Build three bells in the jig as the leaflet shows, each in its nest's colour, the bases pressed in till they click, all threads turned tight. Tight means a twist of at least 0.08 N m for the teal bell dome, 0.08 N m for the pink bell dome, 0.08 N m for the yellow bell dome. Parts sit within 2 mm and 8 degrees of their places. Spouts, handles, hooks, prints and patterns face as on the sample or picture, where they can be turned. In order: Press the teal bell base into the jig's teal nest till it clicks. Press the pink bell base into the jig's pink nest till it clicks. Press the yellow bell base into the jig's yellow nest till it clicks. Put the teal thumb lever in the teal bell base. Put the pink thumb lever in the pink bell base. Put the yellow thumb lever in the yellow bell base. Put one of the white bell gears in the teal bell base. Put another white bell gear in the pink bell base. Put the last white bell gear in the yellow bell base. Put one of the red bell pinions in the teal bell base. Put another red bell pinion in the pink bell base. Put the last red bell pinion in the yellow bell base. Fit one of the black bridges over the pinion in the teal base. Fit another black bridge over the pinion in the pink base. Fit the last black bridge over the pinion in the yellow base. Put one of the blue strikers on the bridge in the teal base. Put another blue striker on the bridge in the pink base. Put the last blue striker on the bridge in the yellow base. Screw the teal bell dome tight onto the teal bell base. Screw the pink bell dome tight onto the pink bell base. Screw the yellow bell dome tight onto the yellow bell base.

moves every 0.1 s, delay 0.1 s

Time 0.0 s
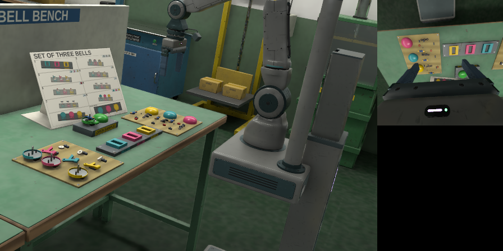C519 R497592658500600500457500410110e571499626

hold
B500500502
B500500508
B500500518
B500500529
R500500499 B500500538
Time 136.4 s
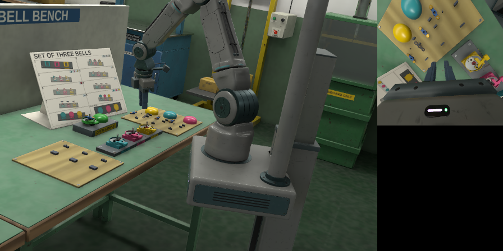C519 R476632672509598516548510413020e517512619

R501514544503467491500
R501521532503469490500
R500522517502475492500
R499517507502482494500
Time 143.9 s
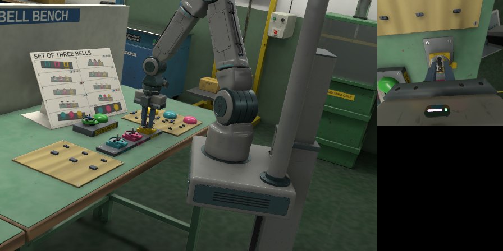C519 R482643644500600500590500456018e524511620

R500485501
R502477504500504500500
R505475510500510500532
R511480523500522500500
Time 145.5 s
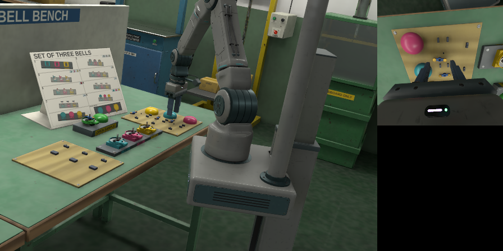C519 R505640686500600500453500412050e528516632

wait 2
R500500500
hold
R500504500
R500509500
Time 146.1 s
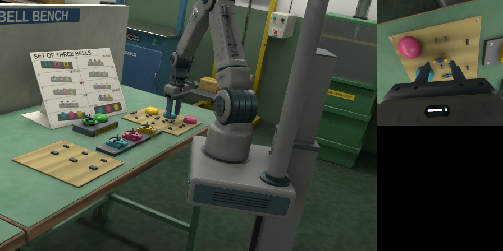C519 R505642686500600500446500416050e526517633

R500513499
R500514500
R500511500
R500507500
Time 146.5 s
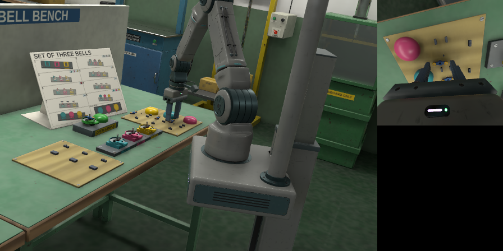C519 R505646686500600500446500416050e525519635

hold
hold
R500500500501500500482
hold
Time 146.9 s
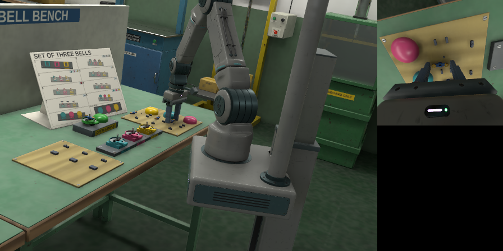C519 R505648686500600500446500416050e525520637

hold
hold
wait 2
R500492500
R499483499
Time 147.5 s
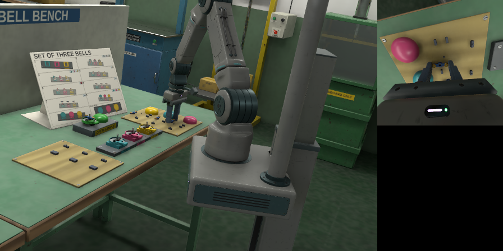C519 R505648686500600501446500416041e525520636

R497471494
R494466486
R488469473499499500500
R483478461
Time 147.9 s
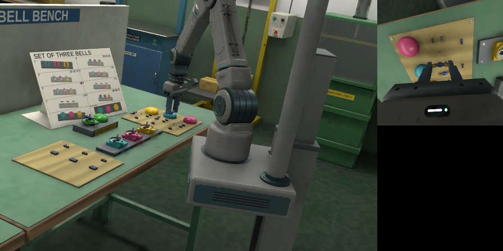C519 R503636682500600501446501416041e527514629

R478489452500498500500
R476495448500498500500
R476499447
R476500447499498500500
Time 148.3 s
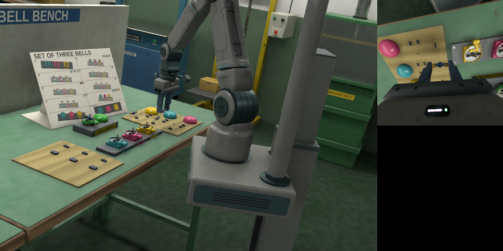C519 R493632663500600500448500414041e526508617

R476500447
R476500447500498500500
R476500447500498500500
R476500446500498500500
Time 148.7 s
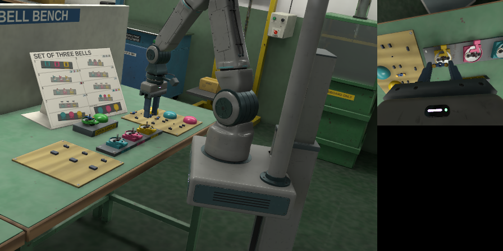C519 R483632643500600501450500413041e523505607

R476500447499498500500
R476500447499498500500
R475500447500498500500
R476500447500498500500
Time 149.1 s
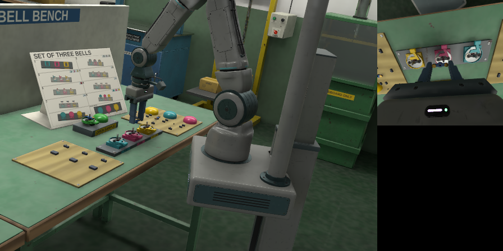C519 R472632622500600500453500412041e520505599

R478501452
R481503459499498500500
R487506472
R493508484
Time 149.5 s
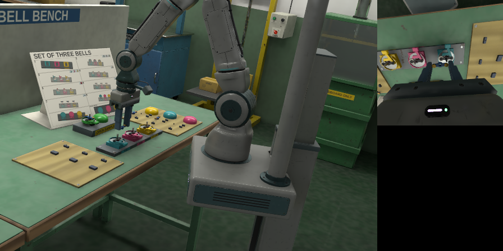C519 R462633604500600500455500411041e515505592

R497505494
R499502498
hold
hold
hold
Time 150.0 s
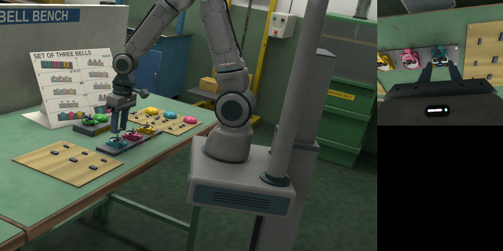C519 R461635601500600500455500411041e512506592

hold
R500500501
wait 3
R500502500
R500504500
R500506500
R500505500
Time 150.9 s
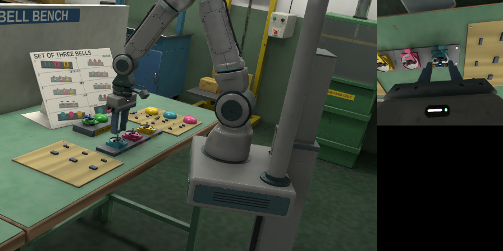C519 R461636601500600500455500411041e512507592

R500506500
R500508500
R500509500
R500508500e494504505
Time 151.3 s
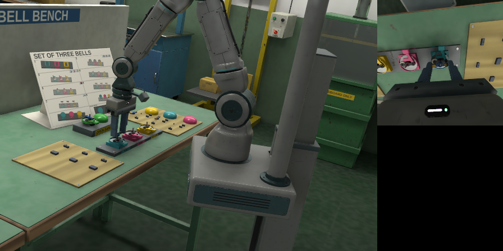C519 R461638601500600500455500411041e510508592

R500506500
R500504500
R500502500
R500501500
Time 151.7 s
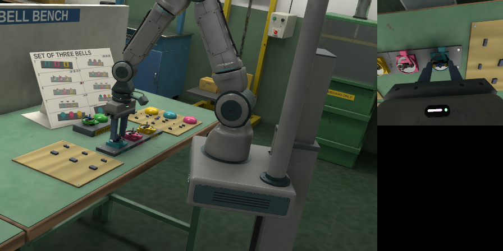C519 R461641601500600500455500411041e508509594

hold
hold
R500500500500500500510
R500500500500500500507
hold
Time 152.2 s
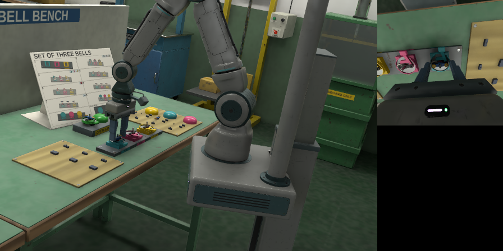C519 R461641601500600500455500411051e507509594

hold
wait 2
R500493500
R500484501
R502478508
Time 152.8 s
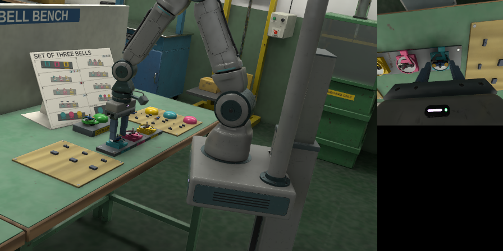C519 R461640601500600500455500411048e508509594

R505478518500499500503
R509484535
R513491547
R515497555
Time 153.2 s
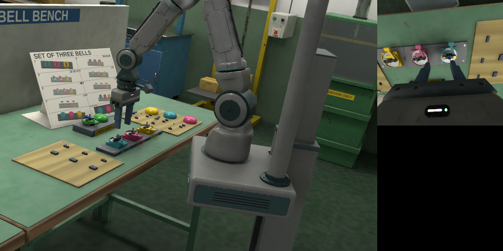C519 R464632611500600500456500410051e516505594

R515500557500499500500
R516501557
R516500557501499500500
R515500556501499500500
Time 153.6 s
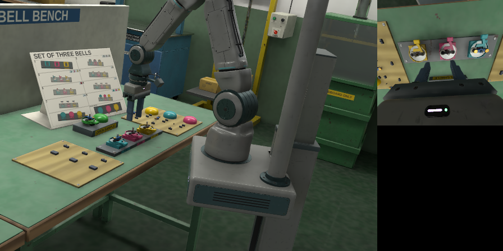C519 R471632633500600499457499410051e519506602

R515500556
R515500557500499500500
R516500557
R516500556
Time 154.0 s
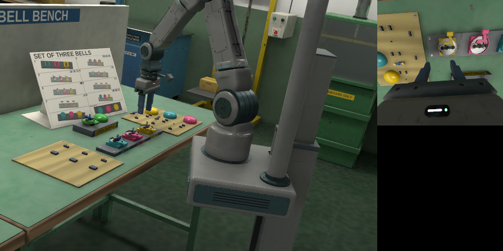C519 R479631656500600500458500409051e520508612

R515501556501499500500
R515503556
R515507554500499500500
R512515545500499500500
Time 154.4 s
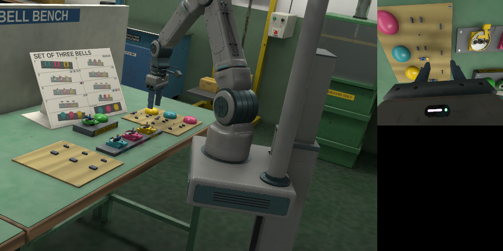C519 R486632678500600500459500409051e521513623

R509522533
R504522518
R502517508
R500510502
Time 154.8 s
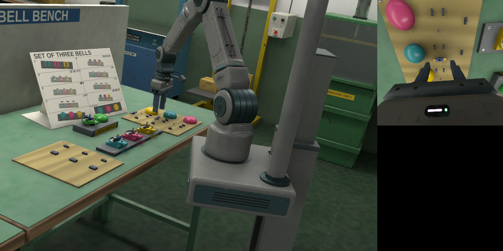C519 R490640690500600500460500408051e521520634

hold
hold
hold
hold
R500506500500499500500
